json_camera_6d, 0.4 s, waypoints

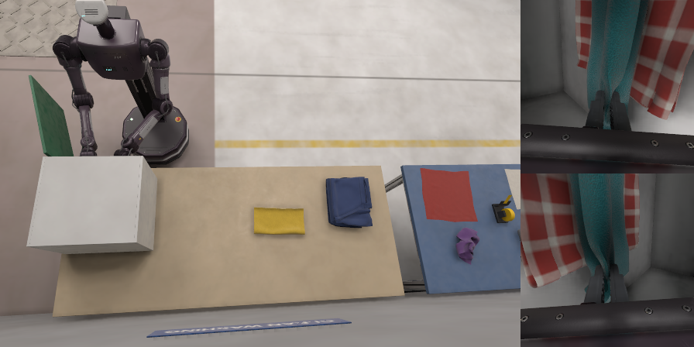R -912 103 1767, -2 93 37, 12 37 -92, 7. L -744 101 1786, -2 93 37, -12 -37 92, 8. Base. Camera 2686, 10 -33 -94
{"right": {"position": [-0.912, 0.103, 1.767], "rotation": [0.993, -0.025, 0.119, 0.119, 0.372, -0.921], "gripper": 0.007}, "left": {"position": [-0.744, 0.101, 1.786], "rotation": [-0.992, 0.023, -0.122, -0.122, -0.371, 0.921], "gripper": 0.008}, "base": [0.000, 0.000, 0.000]}

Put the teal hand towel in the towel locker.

{"right": {"position": [-0.916, 0.096, 1.796], "rotation": [0.992, -0.025, 0.120, 0.118, 0.477, -0.871], "gripper": 0.005}, "left": {"position": [-0.747, 0.095, 1.815], "rotation": [-0.993, 0.024, -0.118, -0.115, -0.476, 0.872], "gripper": 0.005}, "base": [0.000, 0.000, 0.000]}
